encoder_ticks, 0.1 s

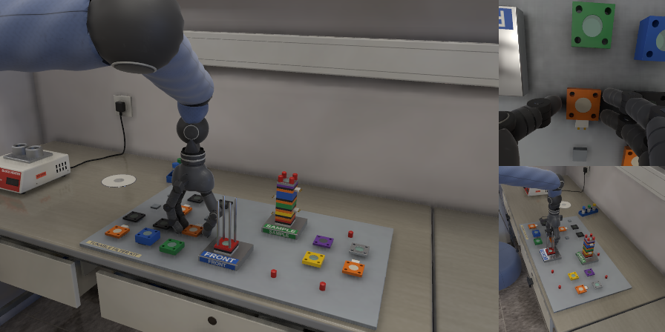R joints 104 64 -122 114 -70 -2 25, 630 -446 34, -1 1 -100, -40 92 1, 51, tips 0 -38 176, 15 36 178, -15 36 178. Torso joints 671. Base. Camera 77 -1228 552, 65 68 -34, 73 -68 2
3232,2772,660,3350,1252,2028,2332,51,0,-38,176,15,36,178,-15,36,178,671,0,0,2048

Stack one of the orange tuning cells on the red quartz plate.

3228,2773,660,3351,1256,2024,2332,51,0,-38,176,15,36,178,-15,36,178,671,0,0,2048
